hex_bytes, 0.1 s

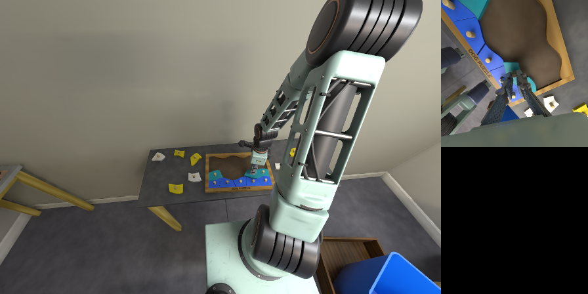R 166 670 385, 0 100 0, 20 0 98, 11. Base. Camera 741, 0 78 62, 100 0 0

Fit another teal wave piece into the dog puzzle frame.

7F681181B800800800F43800800800
